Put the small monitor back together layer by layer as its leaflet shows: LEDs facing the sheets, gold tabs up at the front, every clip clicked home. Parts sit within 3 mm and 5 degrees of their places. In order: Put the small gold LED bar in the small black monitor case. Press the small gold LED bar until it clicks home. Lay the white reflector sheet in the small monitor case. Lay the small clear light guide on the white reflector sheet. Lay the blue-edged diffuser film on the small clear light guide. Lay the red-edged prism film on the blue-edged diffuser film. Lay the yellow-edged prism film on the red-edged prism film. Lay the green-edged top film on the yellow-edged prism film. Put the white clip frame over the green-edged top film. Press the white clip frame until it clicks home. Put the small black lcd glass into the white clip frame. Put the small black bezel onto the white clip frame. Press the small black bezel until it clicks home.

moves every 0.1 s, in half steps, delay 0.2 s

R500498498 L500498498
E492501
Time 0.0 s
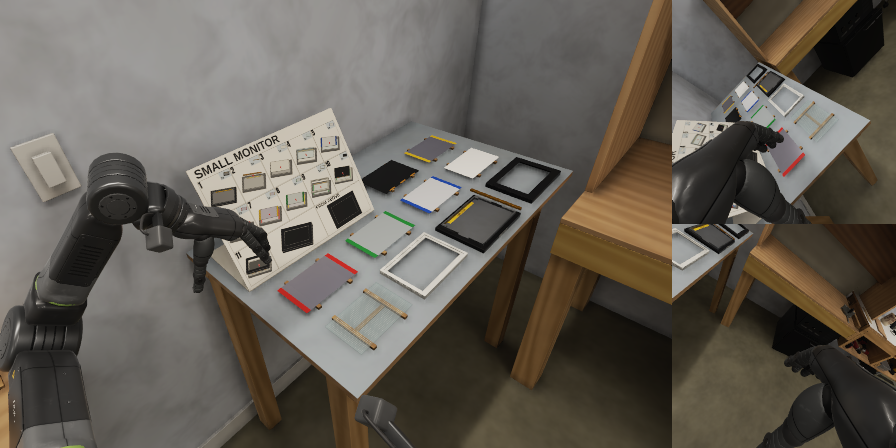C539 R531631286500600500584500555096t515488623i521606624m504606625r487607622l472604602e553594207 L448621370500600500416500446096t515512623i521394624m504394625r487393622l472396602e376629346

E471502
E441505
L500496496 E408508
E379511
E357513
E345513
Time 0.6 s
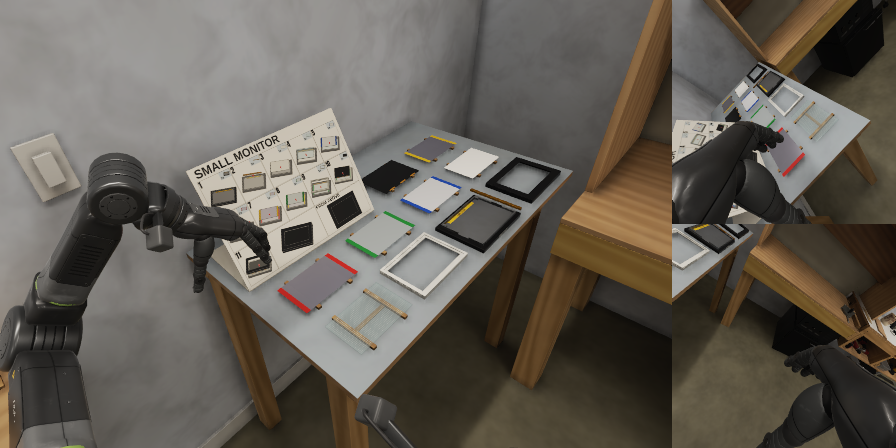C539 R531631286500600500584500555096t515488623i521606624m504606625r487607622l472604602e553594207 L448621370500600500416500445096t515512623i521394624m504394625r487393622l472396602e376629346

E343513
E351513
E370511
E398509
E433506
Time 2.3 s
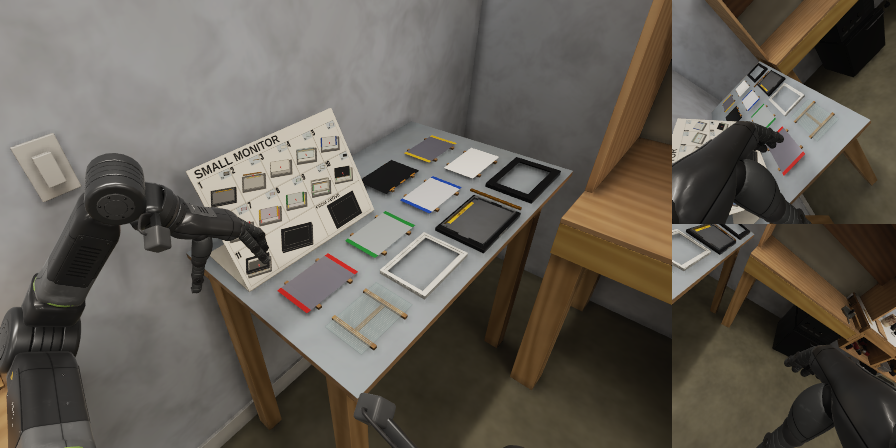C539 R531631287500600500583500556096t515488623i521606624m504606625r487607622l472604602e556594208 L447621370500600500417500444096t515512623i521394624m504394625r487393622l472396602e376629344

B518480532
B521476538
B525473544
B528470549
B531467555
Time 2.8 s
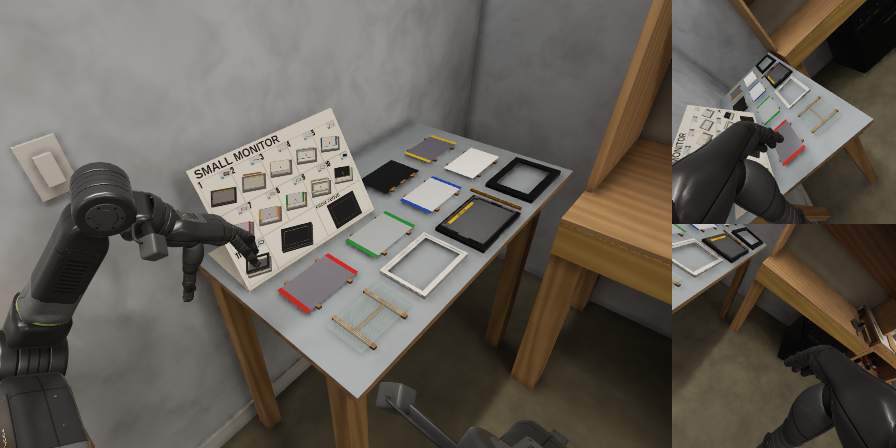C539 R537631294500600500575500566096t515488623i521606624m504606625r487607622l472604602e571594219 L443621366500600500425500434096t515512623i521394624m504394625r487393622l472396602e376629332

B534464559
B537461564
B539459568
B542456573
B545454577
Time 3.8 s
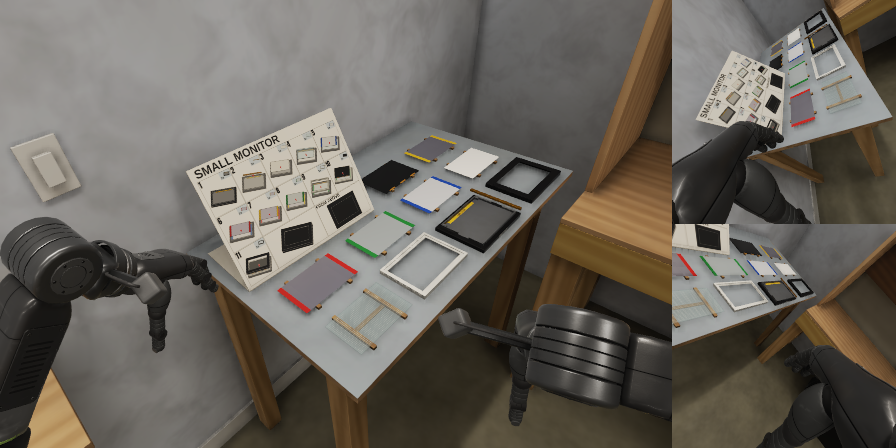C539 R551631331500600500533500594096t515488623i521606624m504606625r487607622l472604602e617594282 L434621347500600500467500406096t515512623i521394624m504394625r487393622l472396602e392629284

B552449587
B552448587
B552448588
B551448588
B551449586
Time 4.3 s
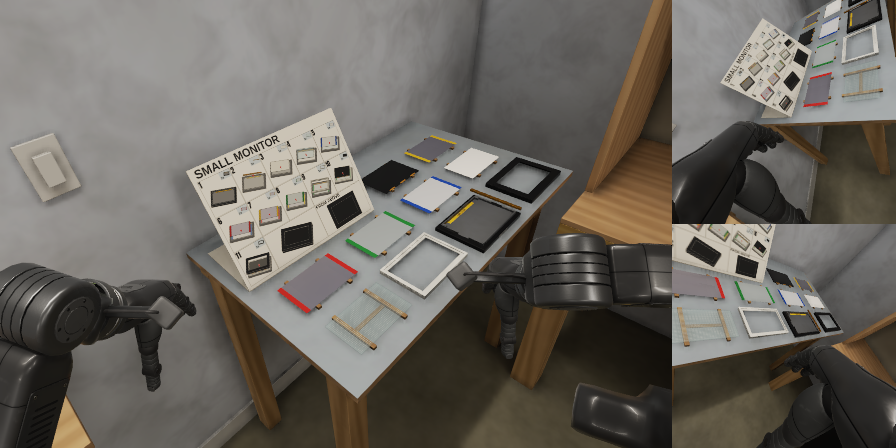C539 R549631355500600500501500600096t515488623i521606624m504606625r487607622l472604602e628594330 L434621333500600500499500400096t515512623i521394624m504394625r487393622l472396602e414629260

B549451583
B548452582
B547453581
B544455576
B542456572
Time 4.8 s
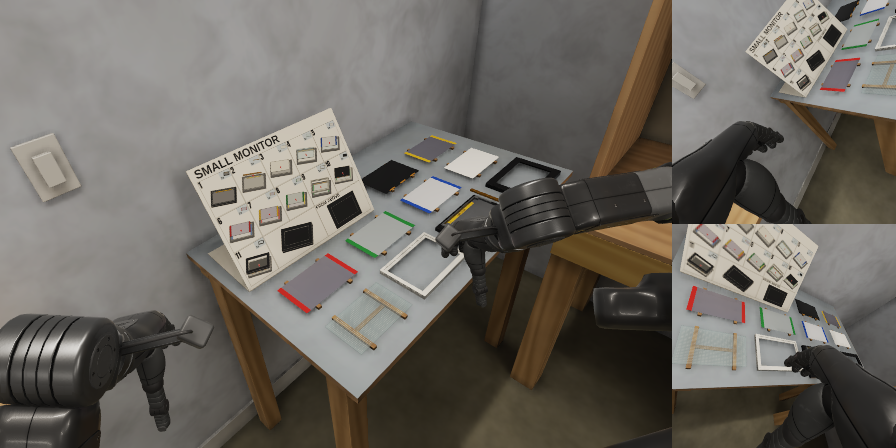C539 R539631379500600500468500595096t515488623i521606624m504606625r487607622l472604602e623594377 L438621320500600500532500405096t515512623i521394624m504394625r487393622l472396602e441629245

B539459568
B537461564
B534464560
B532467555
L502498498 B529470550
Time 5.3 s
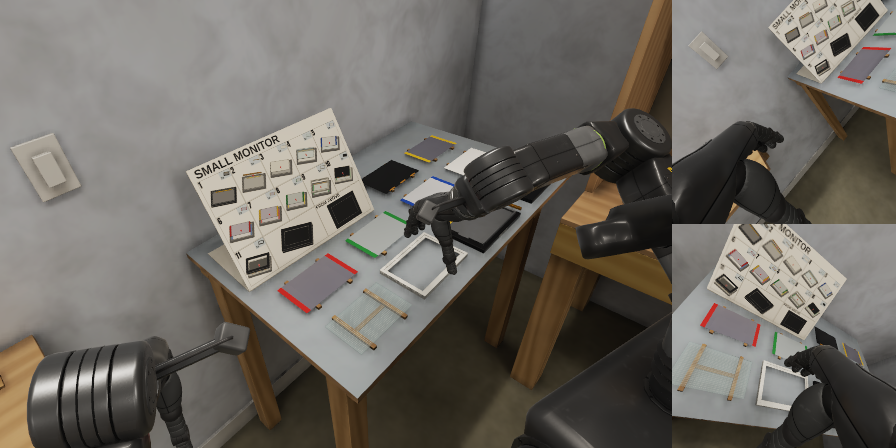C539 R528631393500600500446500584096t515488623i521606624m504606625r487607622l472604602e609594412 L443621311500600500553500415096t515512623i521394624m504394625r487393622l472396602e465629239

B525473544
B521476538
B518480532
B514484526
B511488520
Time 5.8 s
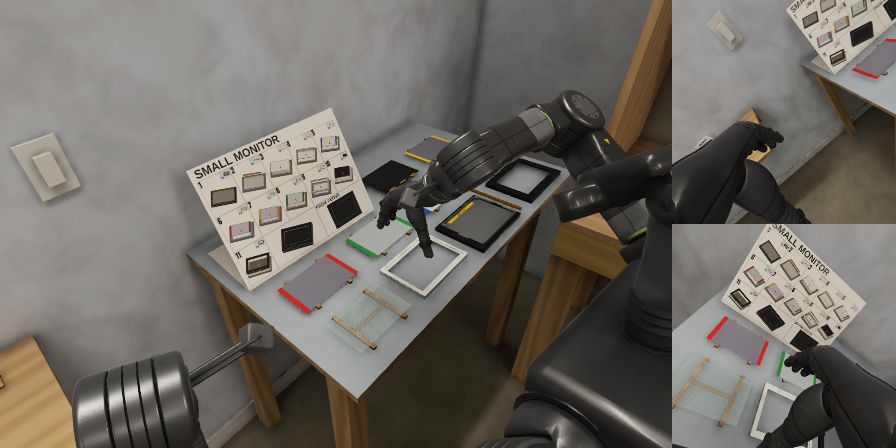C539 R520631400500600500435500576096t515488623i521606624m504606625r487607622l472604602e596594432 L447621307500600500565500424096t515512623i521394624m504394625r487393622l472396602e480629239

B507492514
B504496507
hold
hold
hold
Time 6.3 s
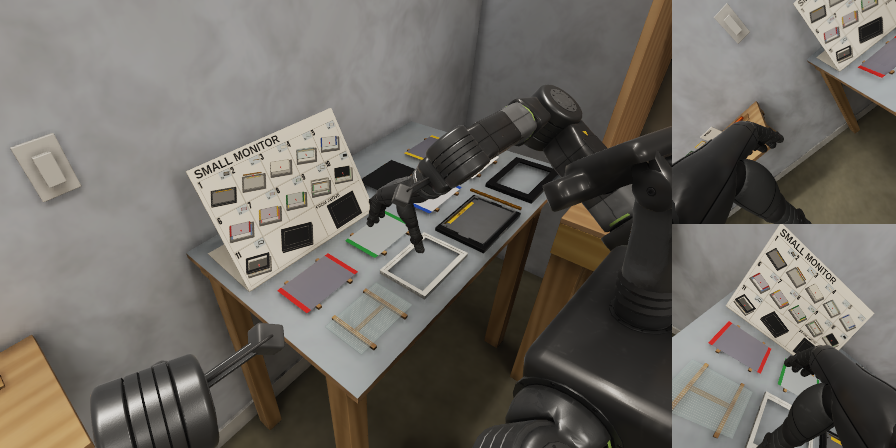C539 R517631402500600500432500573096t515488623i521606624m504606625r487607622l472604602e592594437 L448621306500600500568500427096t515512623i521394624m504394625r487393622l472396602e485629239

hold
hold
R504490500 L504490500
R505474498e498486495 L505474498502500501500e500486500
R506456496502500501500e499476491 L506456496e500468500
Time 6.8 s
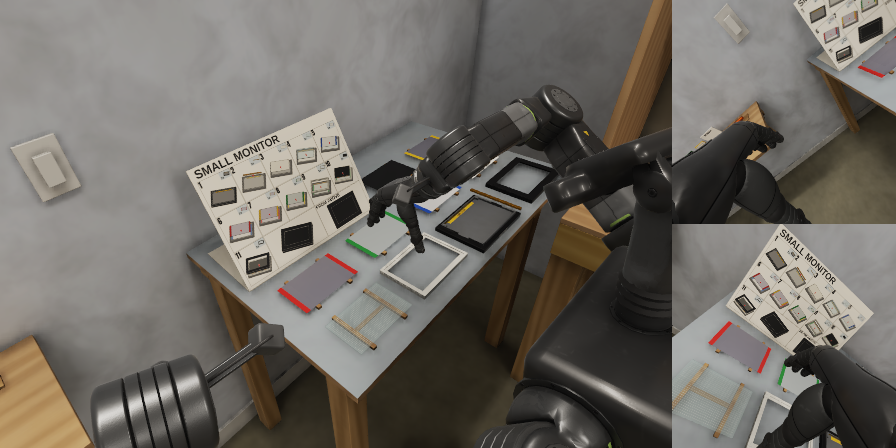C539 R517631402500600500432500573096t515488623i521606624m504606625r487607622l472604602e592594437 L448620306500600500568500426096t515512623i521394624m504394625r487393622l472396602e484629239

R503450497e499470491 L505450498e501456498
R502460501e501472492 L502460501e503458497
R500480504498500499500e501480496 L499476504498500499500e507466492
R500496504e500490500 L499494504e507480492
Le507494494
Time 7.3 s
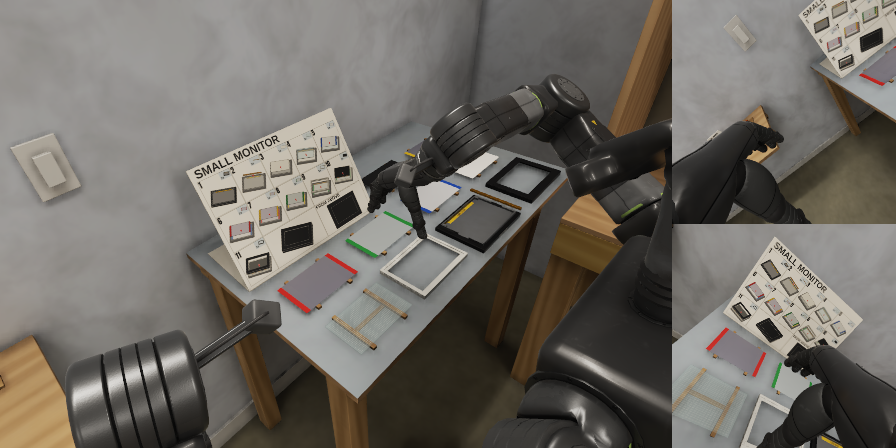C539 R518621401501600500432500573096t515488623i521606624m504606625r487607622l472604602e593587435 L449611306500600500568500426096t515512623i521394624m504394625r487393622l472396602e485620239

Le503502499
Le500502500
R502496501 L504496501e500500500
hold
hold
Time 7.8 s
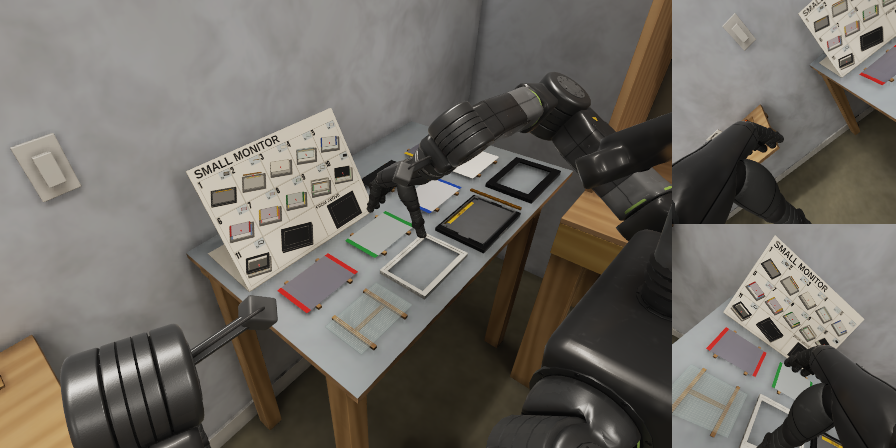C539 R517622401501600500432501573096t515488623i521606624m504606625r487607622l472604602e593587436 L448612306500600500568500426096t515512623i521394624m504394625r487393622l472396602e485619238

hold
L501498503499500502500
L498500506499502504500
L497504509498506506500
L493506514497510509500
L490510520494512515500
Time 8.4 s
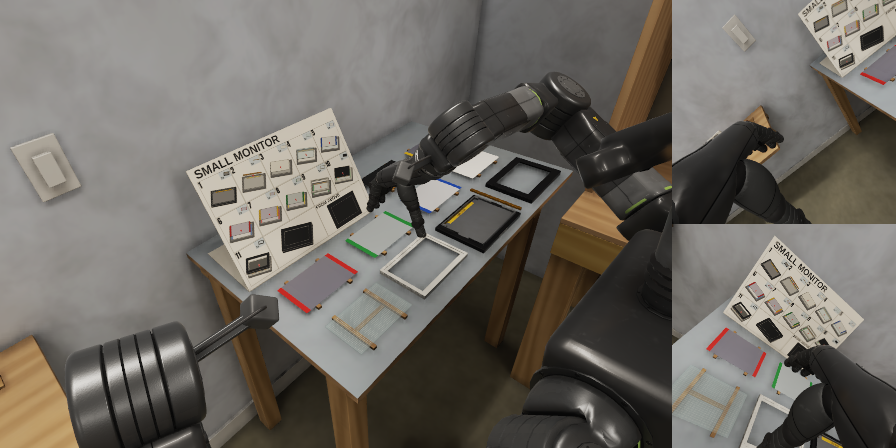C539 R517622401501600500432500573096t515488623i521606624m504606625r487607622l472604602e593587436 L448612307499600499567500425096t515512623i521394624m504394625r487393622l472396602e485619239

L487514525491514518500
L484518531490518520500
L481520535489522524500
L479524539488528527500
L478526543486532533500
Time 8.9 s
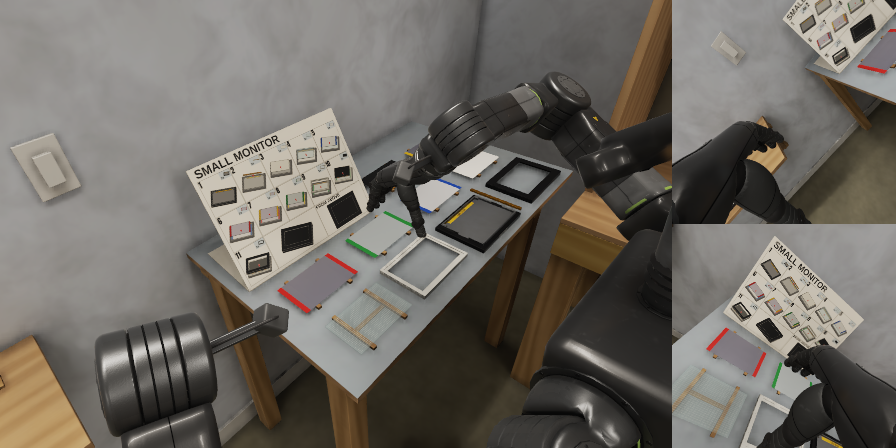C539 R517622402501600500432500573096t515488623i521606624m504606625r487607622l472604602e593587436 L443616313483598493555504417096t515512623i521394624m504394625r487393622l472396602e484618240

L480530548485534535500
L482532555484538539500
L484536560480544542500
L487538563478550547500
L493540566478552549500
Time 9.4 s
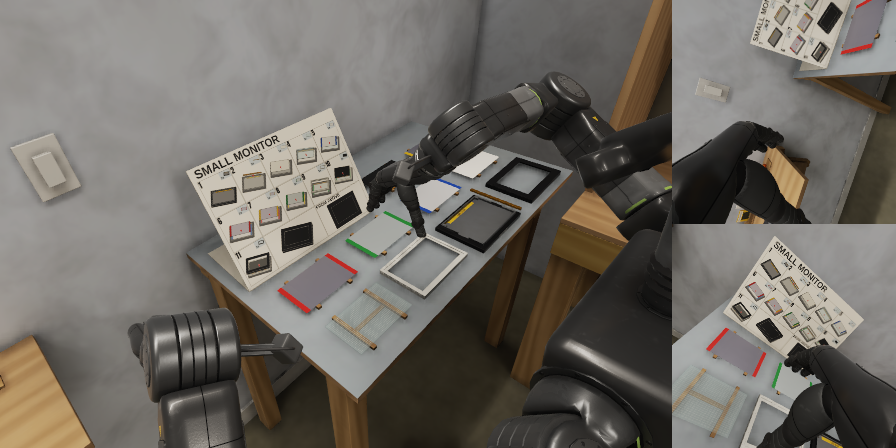C539 R517622402501600500432500573096t515488623i521606624m504606625r487607622l472604602e593587436 L436624325451587490525503403096t515512623i521394624m504394625r487393622l472396602e483618241

L498538570478556554500
L505534572479560558500
L508524576478562564500
L513508575483562570500
L514490571484562577500e499498504
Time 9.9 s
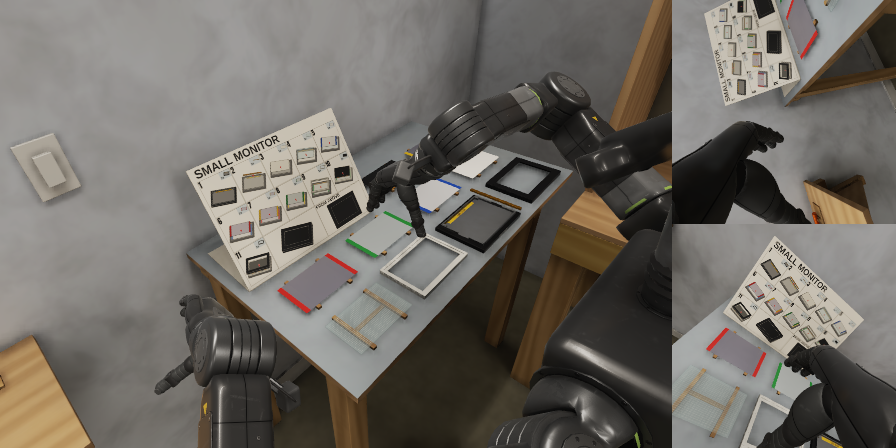C539 R517622402501600500432500573096t515488623i521606624m504606625r487607622l472604602e593587436 L433632346413548512475480405096t515512623i521394624m504394625r487393622l472396602e481618243

L518470566490560586500e501502498
L520448556495554588500e501506496
L518432539504542582500e505510491
L515420523510530572500e509506486
L517416513512524564500e509506486
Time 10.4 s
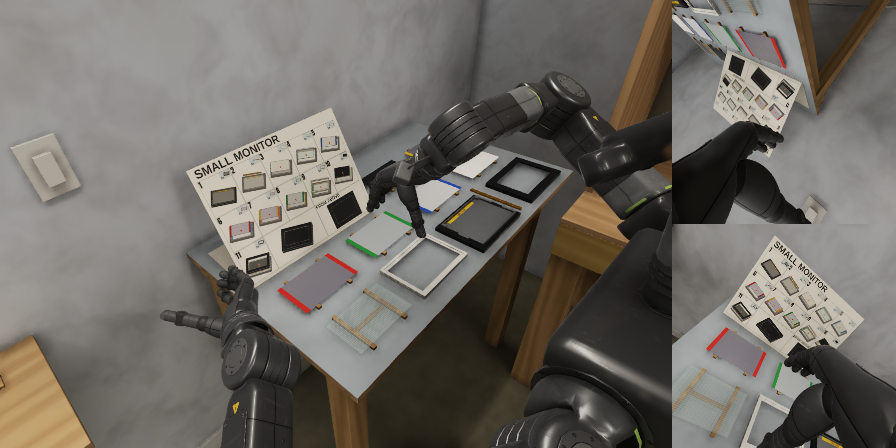C539 R517622402501600500432501573096t515488623i521606624m504606625r487607622l472604602e593587436 L437619361415485550462450422096t515512623i521394624m504394625r487393622l472396602e481619243

L523420508514522561500e508510490
L530424507512520560500e508510490
L538432506510520559500e507506492
L548438507509522561500e507504494
L559446509508524565500e504504495
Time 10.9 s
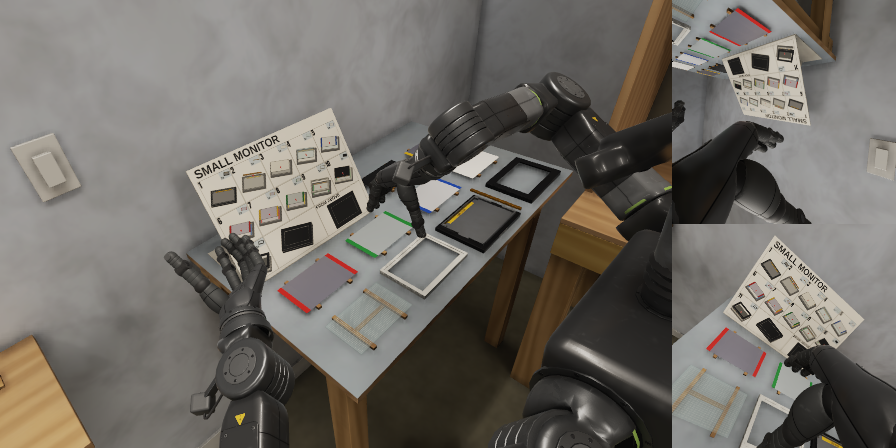C539 R517622402501600500432500573096t515488623i521606624m504606625r487607622l472604602e593587436 L444600364445443560477441423096t515512623i521394624m504394625r487393622l472396602e483620241

L567454510505524568500e503502499
L581458513502526575500e497496503
L603462517501532590500e496494505
L628472524497540606500e492492510
L653490531492546621500e488490515
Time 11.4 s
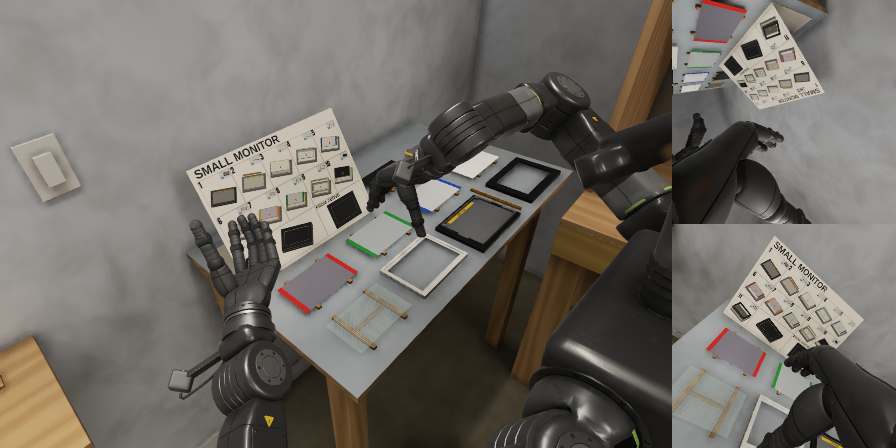C539 R517622402500600500432500573096t515488623i521606624m504606625r487607622l472604602e593587436 L452592364468427561487440421096t515512623i521394624m504394625r487393622l472396602e483620241

L672510536487554634500e484488520
L685536541480558642500
Re498502499 L689564542473558648500e486464520
L679594541467556646500
L658620535465550641500
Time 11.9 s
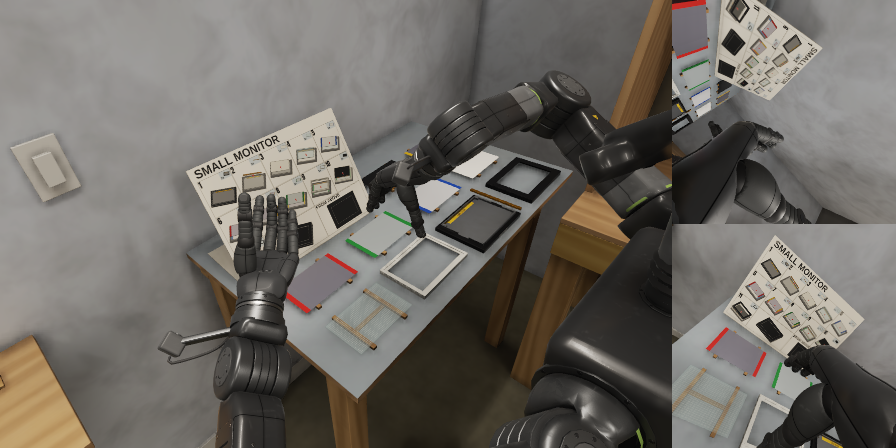C539 R517621401500600500432500573096t515488623i521606624m504606625r487607622l472604602e593585435 L471584367517421559505441419096t515512623i521394624m504394625r487393622l472396602e481616243

L637600521468546639500
L610612509468540633500
L571602498474532612500
L539580499480524584500e529374549
L519566505484518567500e529396555
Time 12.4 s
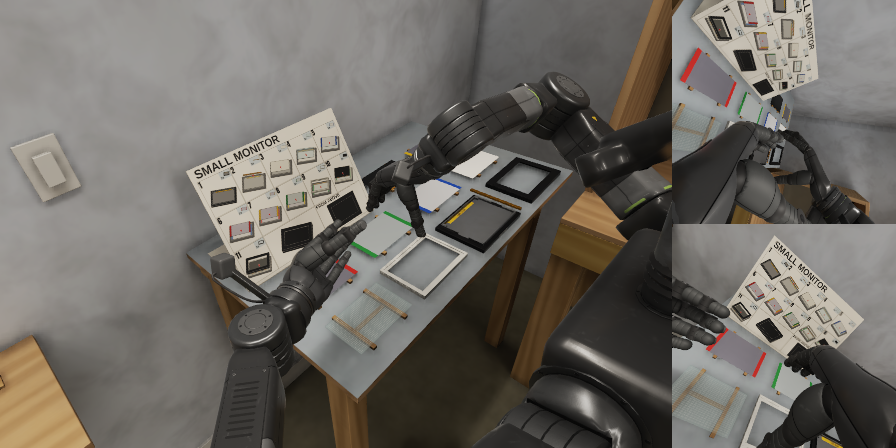C539 R517622402500600500432500573096t515488623i521606624m504606625r487607622l472604602e593587436 L500611373584489553538444427096t515512623i521394624m504394625r487393622l472396602e482590252

L508562503483516564500e536400558
L497558501481516563500e543402563
L490554498480514561500e547412564
L480550497480512559500e551418564
L472542494481508557500e556428563
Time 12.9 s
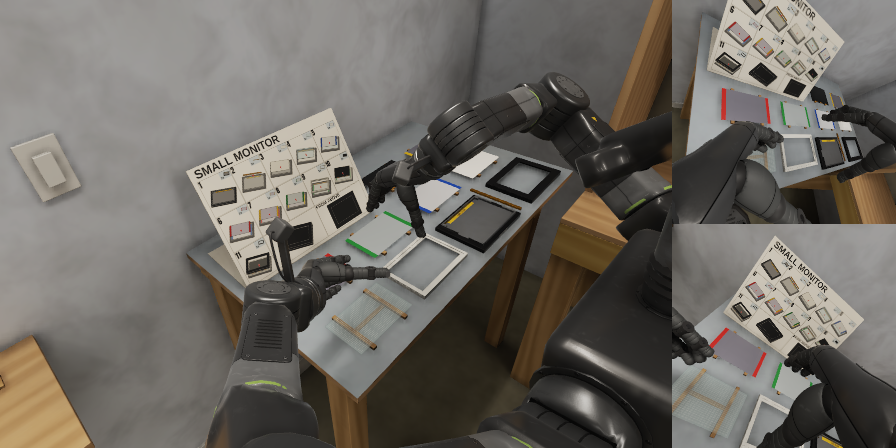C539 R517622402501600500432500573096t515488623i521606624m504606625r487607622l472604602e592587436 L500628372584538540554456428096t515512623i521394624m504394625r487393622l472396602e491566267

L465536491480506554500e560434563
L459530489481504553500
Re502498501 L455522488481504551500e512472519
L454514487478502549500e494478504
Re500508500 L454512485470498546500e493486502
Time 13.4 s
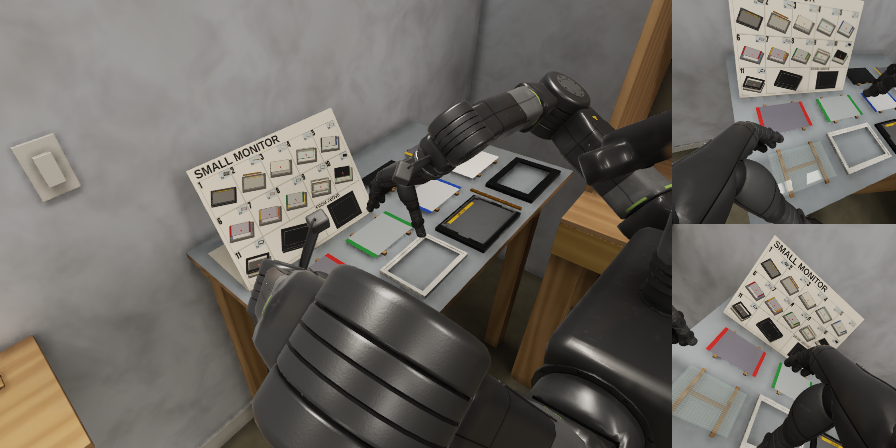C539 R517621402500600500432500573096t515488623i521606624m504606625r487607622l472604602e593586435 L489638370560575529566475429096t515512623i521394624m504394625r487393622l472396602e500551279

L454504487464494546500e498488499
L457496490460492545500
Re501510496 L458488493457490542500e482506491
L462482492455486537500e453560448
Re500518496 L462482486450486533500e434622414
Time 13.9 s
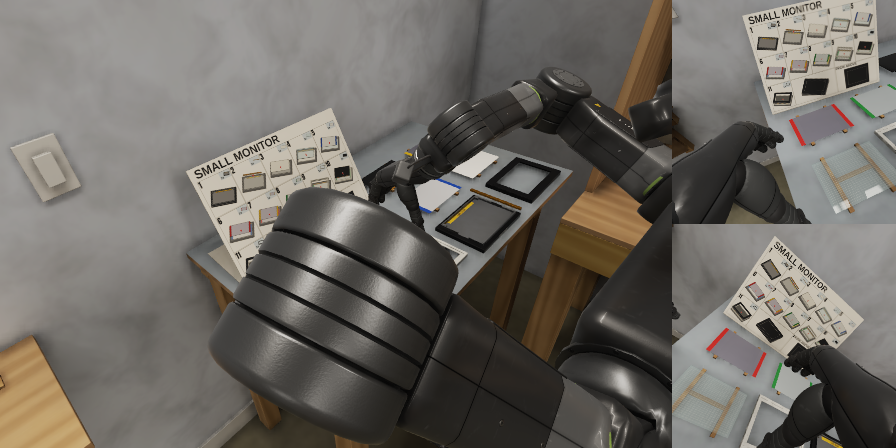C539 R517621402500600500432500573096t515488623i521606624m504606625r487607622l472604602e593585436 L476641365530592527572496431096t515512623i521394624m504394625r487393622l472396602e496542283

L468476467443488528500e430646400
Re507492492 L488466445443496517500e445636401
L507464441454502509500e471602428
Re507494492 L499472463479502511500e495558468
L486484491493498514500e506524496
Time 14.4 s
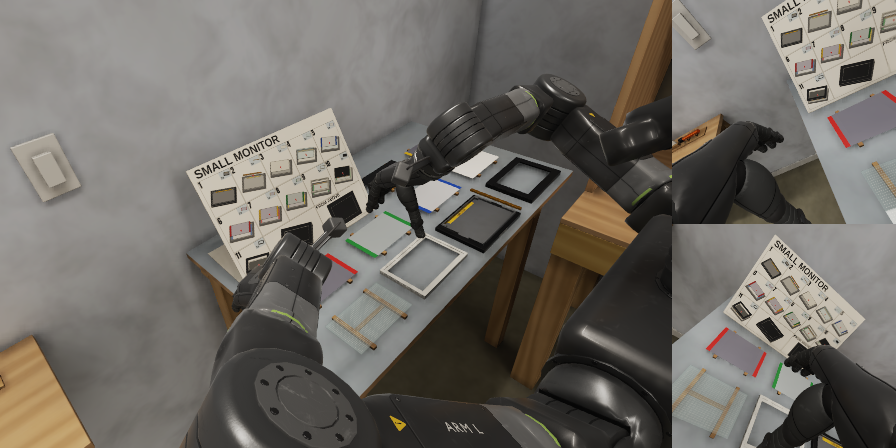C539 R517622402501600500432500573096t515488623i521606624m504606625r487607622l472604602e592588436 L466639361508600504579496439096t515512623i521394624m504394625r487393622l472396602e486567268

L490486498494500511500e494528493
Re501498498 L494492498495500507500
hold
hold
hold
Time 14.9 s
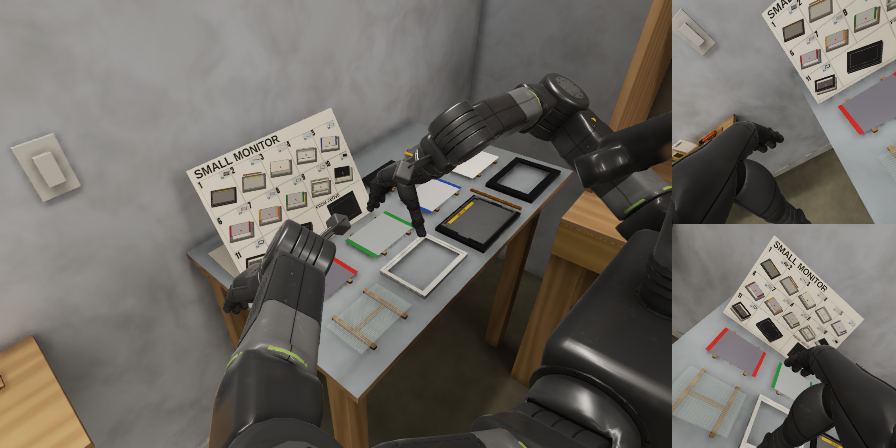C539 R517622402500600500432500573096t515488623i521606624m504606625r487607622l472604602e593587435 L463636359500600500580500439096t515512623i521394624m504394625r487393622l472396602e485572266

L502498501
hold
L502498501
hold
hold
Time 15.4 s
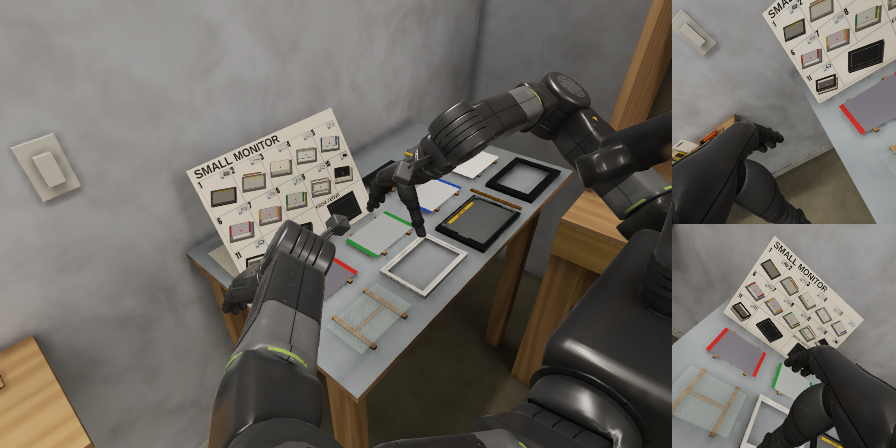C539 R517622402501600500432500573096t515488623i521606624m504606625r487607622l472604602e593587435 L463637359500600500580500439096t515512623i521394624m504394625r487393622l472396602e485572267

hold
hold
L504496500
hold
L504496500
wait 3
R503500499497500501500
R502504494491502501500
R504508489484502503500e505504504
R504512484475504504500e512502507
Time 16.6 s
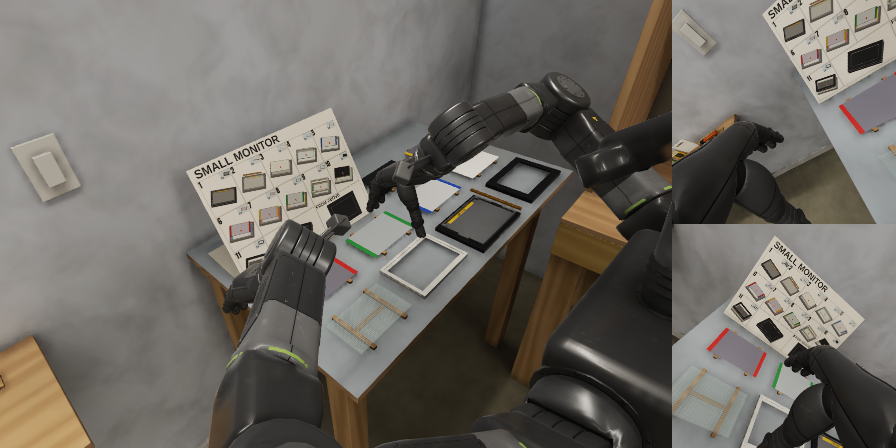C539 R517623401500600496433503574096t515488623i521606624m504606625r487607622l472604602e593588436 L463636359500600500579500439096t515512623i521394624m504394625r487393622l472396602e485572266

R504514478469506503500e517504511
R505516470458510504500e517510513
R503514463449512505500e522510515
R503510458440516506500e527516519
R504502455432522505500e531518520
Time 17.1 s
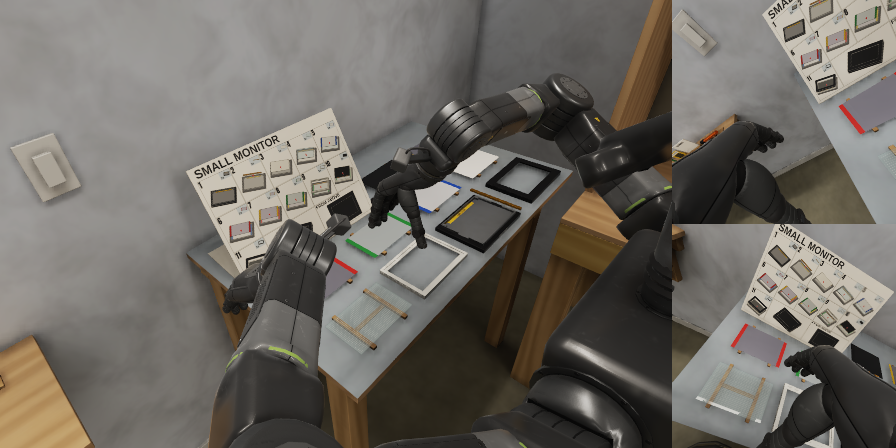C539 R517626392496593463438526574096t515488623i521606624m504606625r487607622l472604602e597589439 L463636359500600500579500439096t515512623i521394624m504394625r487393622l472396602e485572266

R503492452425528502500e533520521
R500476455416534501500e539518521
R497464461408538500500e543524522
R494446470401544497500e549524522
R488432487394550493500e546526519
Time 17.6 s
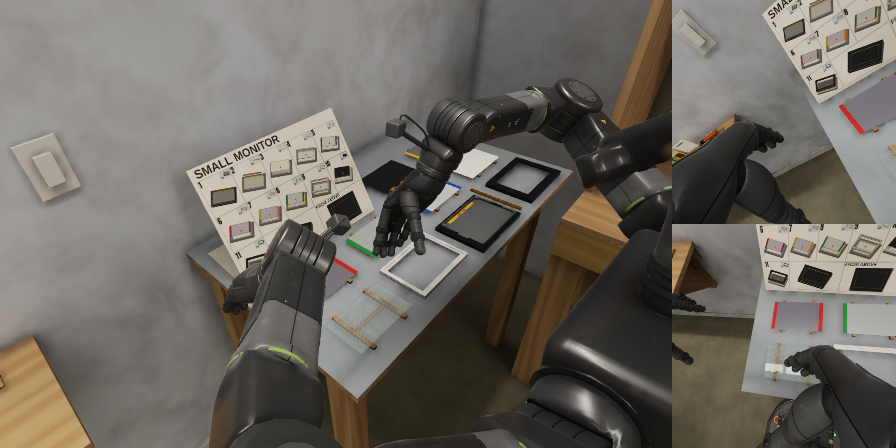C539 R516622380480555419454568557096t515488623i521606624m504606625r487607622l472604602e605594444 L463636359500600500579500439096t515512623i521394624m504394625r487393622l472396602e485572266

R481420510387556488500e548530520
R475414540380560483500e554530520
R473410573375564481500e556532516
R473418607371568480500e561530514
R478430639367570479500e560534511
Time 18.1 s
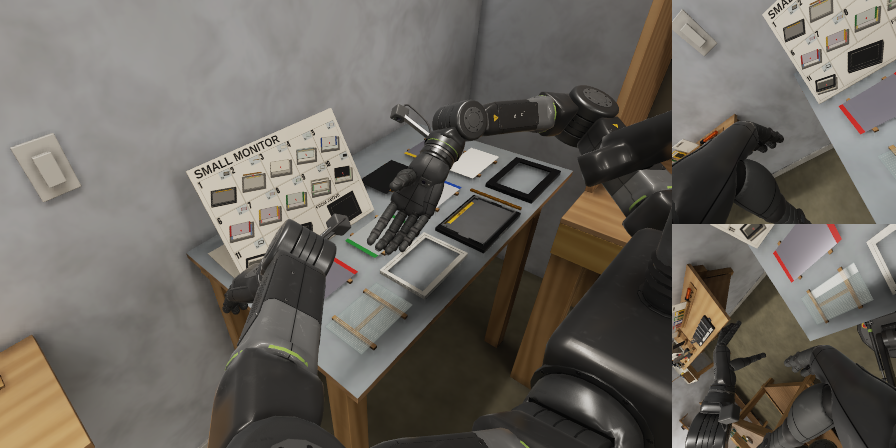C539 R507597389434468432478595477096t515488623i521606624m504606625r487607622l472604602e618601448 L463636359500600499579500439096t515512623i521394624m504394625r487393622l472396602e485572267

R487454668364570475500e563532508
R498482689362568477500e560530505
R514506699365568480500
R527532691372566483500
R542538675379562487500 L503496499
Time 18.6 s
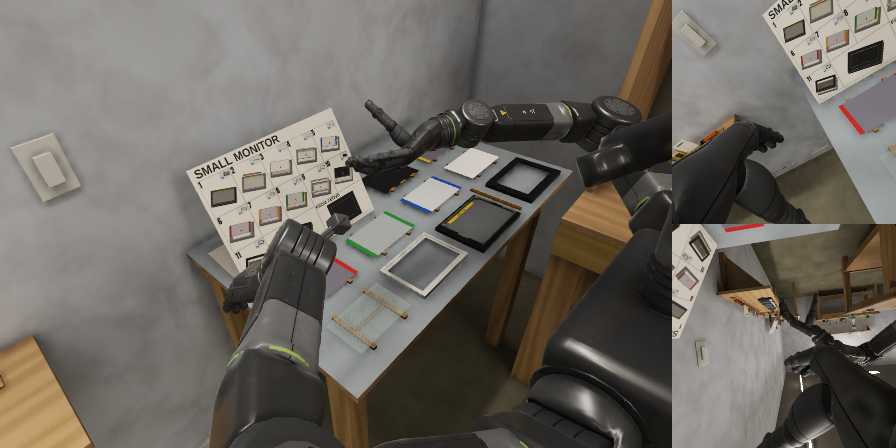C539 R504590431412459523461538416096t515488623i521606624m504606625r487607622l472604602e633607450 L463636359500600499579500439096t515512623i521394624m504394625r487393622l472396602e485572266

R553544656386560492500e542516496
R566544644393560495500e540516496
R581550632401560496500
R597554623403562496500
R609558604408564496500
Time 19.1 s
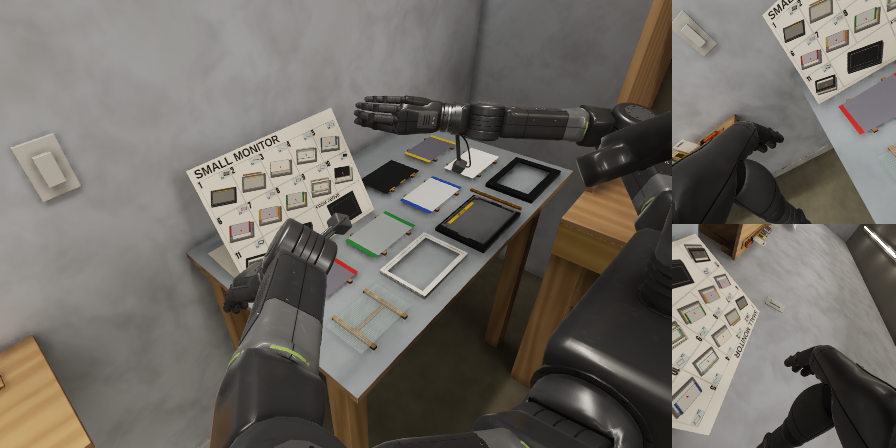C539 R521606477444528578418465454096t515488623i521606624m504606625r487607622l472604602e644611449 L463636359500600499579500439096t515512623i521394624m504394625r487393622l472396602e486572266

R616562583412562495500
R615564557419556495500
R611560535423552495500
R603554515428546493500
R592548498436540494500
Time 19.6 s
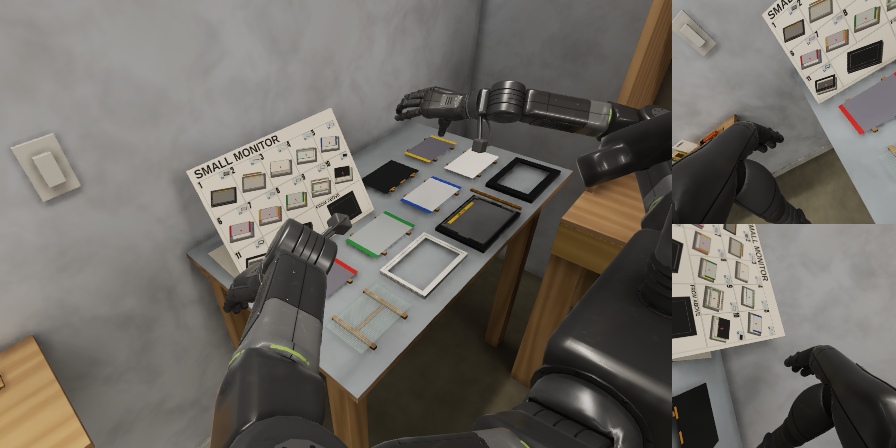C539 R550624493482582555412462527096t515488623i521606624m504606625r487607622l472604602e655611446 L464636360500600499579500439096t515512623i521394624m504394625r487393622l472396602e486572266

R582542486443536494500
R572534480449530494500
R562526476455526494500
R553520477462520494500
R542514477470516495500
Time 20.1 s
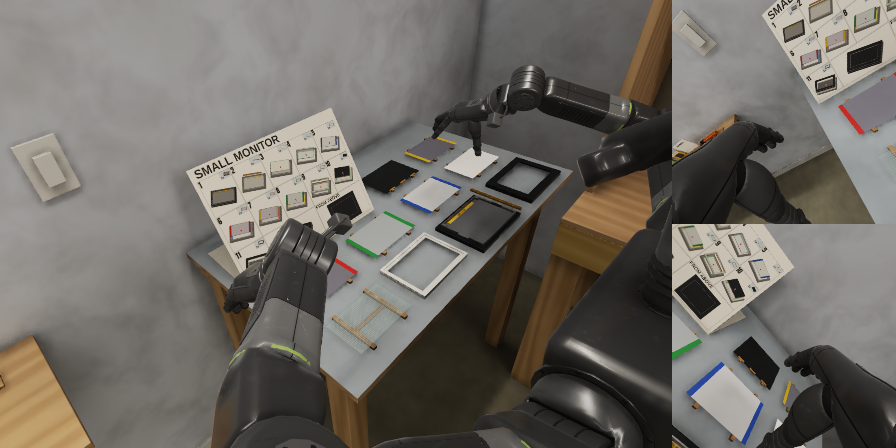C539 R568634489496598519422485560096t515488623i521606624m504606625r487607622l472604602e662612444 L464636360500600499579500439096t515512623i521394624m504394625r487393622l472396602e486572266

R530508481476512495500
R521504484484508498500
R512500492492504499500
hold
hold
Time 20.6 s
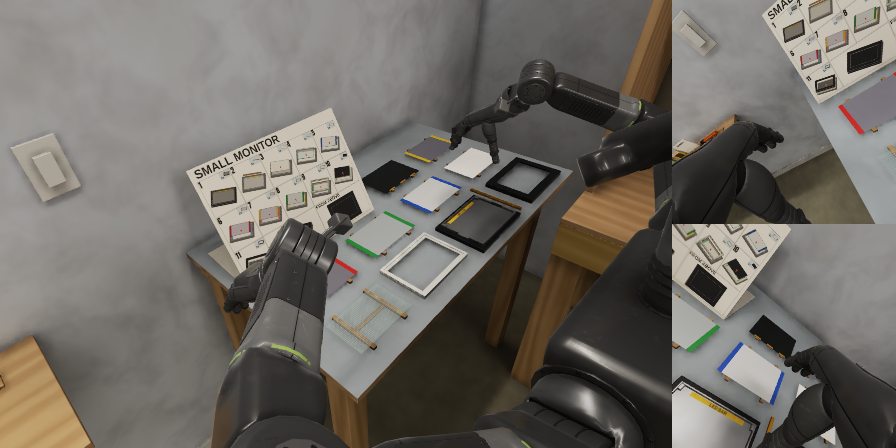C539 R576637484500600500428500569096t515488623i521606624m504606625r487607622l472604602e664613442 L464636360500600499579500439096t515512623i521394624m504394625r487393622l472396602e486572266

hold
hold
hold
R499496497
R500496496
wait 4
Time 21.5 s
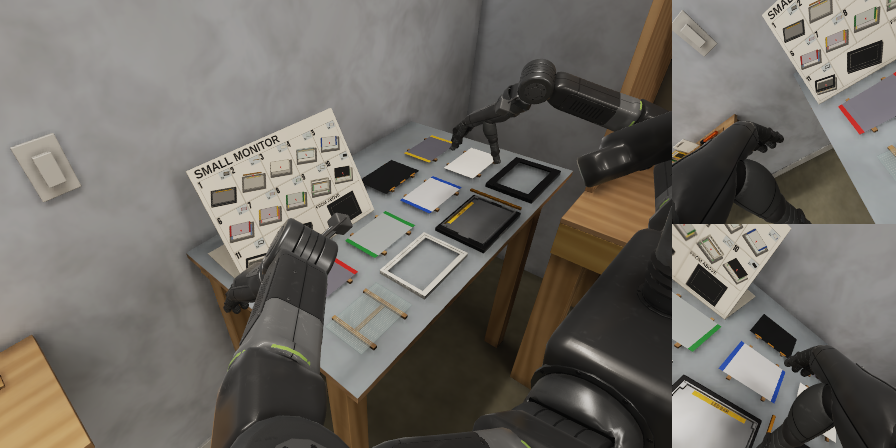C539 R576636484500600500428500569096t515488623i521606624m504606625r487607622l472604602e664612442 L464636360500600499579500439096t515512623i521394624m504394625r487393622l472396602e486572266

Ri499500500m500490500r500497501
Ri497500500m500466493r500476499l501488505
Ri495500500m501446471r501442481l505457504
Ri495500500m502452457r502441455l507438480
Rm501475463r503465451l505452456
Rl503480459
Rm501498493
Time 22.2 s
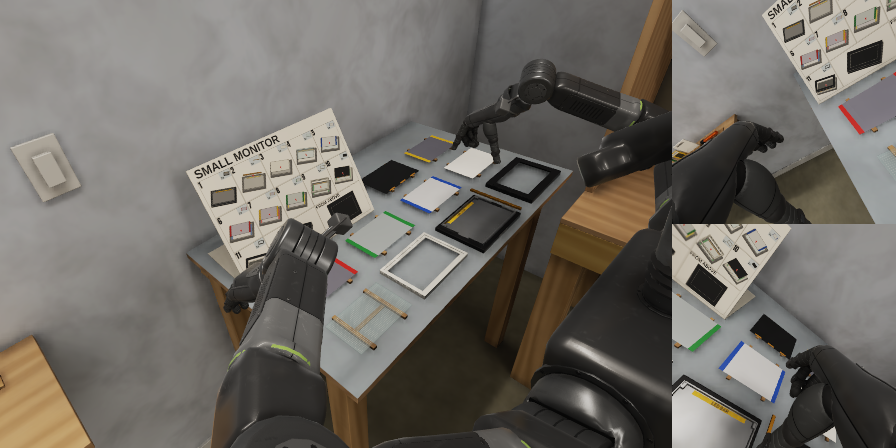C539 R576636484500600500428500569073t515488623i516605624m505547589r489543589l478546595e664613442 L464636360500600499579500439096t515512623i521394624m504394625r487393622l472396602e486572266

Rm501500495l500501492
Rr500500498
Rr500500498l500501497
Rr500500498
Rr500500498 B501499501
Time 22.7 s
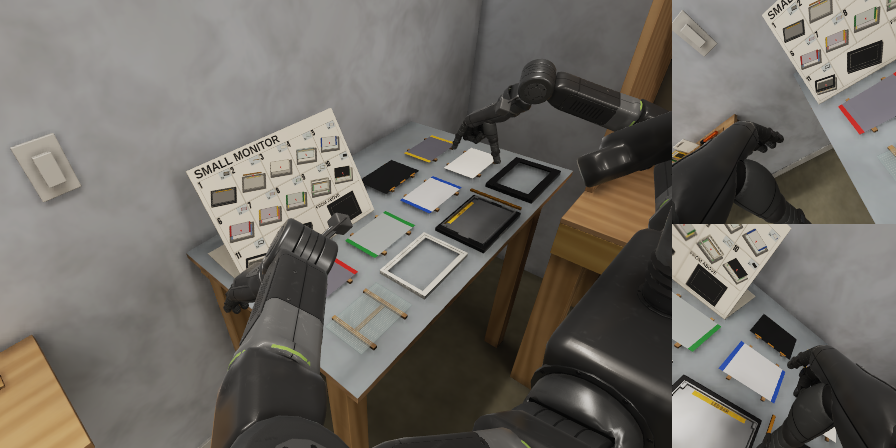C539 R576636484500600500428500569072t515488623i515605624m507544575r490540568l479539560e664613442 L464636360500600499579500439096t515512623i521394624m504394625r487393622l472396602e486572266

Rr500500498 B503492508
B507483517
B508480520
R505502509498500499500 B505487512
hold
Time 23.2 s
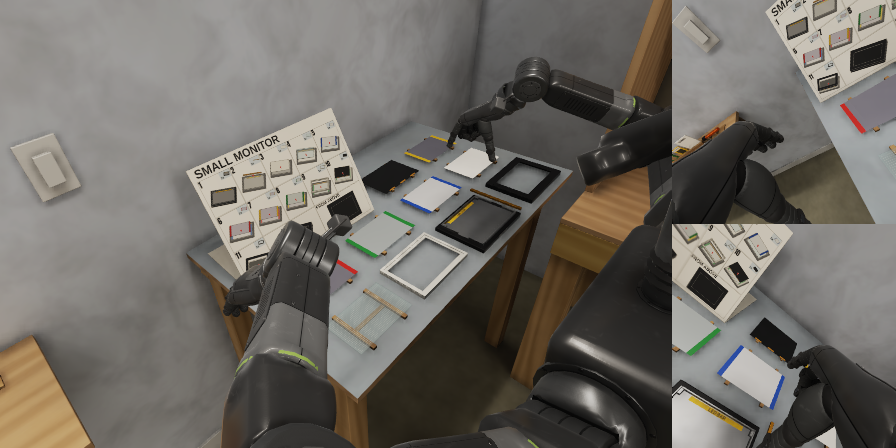C539 R572636489500600500425500566072t515488623i515605624m507544575r490540566l479539559e662612450 L465636360500600499582500443096t515512623i521394624m504394625r487393622l472396602e490572268

hold
hold
hold
hold
hold
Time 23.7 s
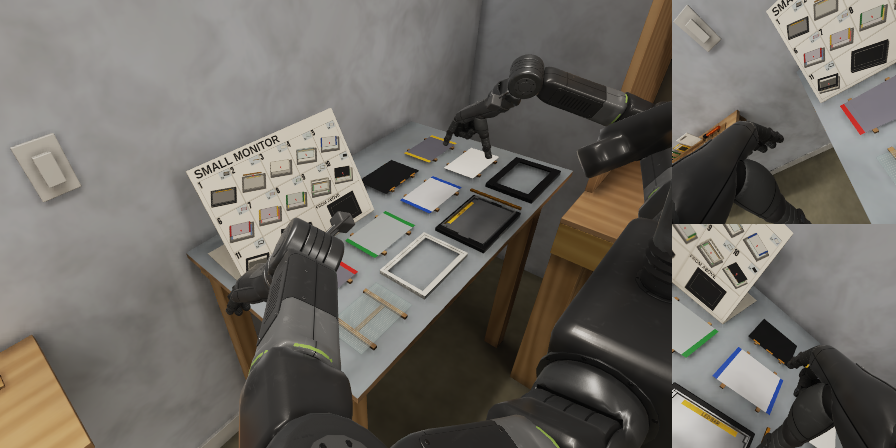C539 R571635488500600500425500566072t515488623i515605624m507544575r490540566l479539559e661612452 L465636359500600500582500443096t515512623i521394624m504394625r487393622l472396602e491572268

hold
hold
hold
hold
hold
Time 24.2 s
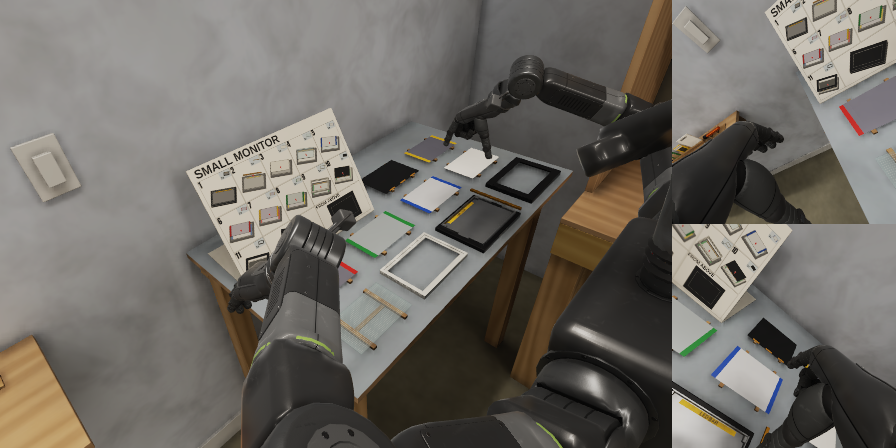C539 R572636489500600500425500566072t515488623i515605624m507544575r490540566l479539559e662612452 L465636360500600499582500443096t515512623i521394624m504394625r487393622l472396602e491572268

hold
R503498499i500498501
R509500499500494500500t500506502i500488502 L498496495
R518504499500488500500t500511501i500483501 L494492489
R525514497500480500500t500511501i500487500 L490494483
R529520499502474501500t500511500i500490500 L488498482
R529524499502470501500t500511500i500489500 L487500479
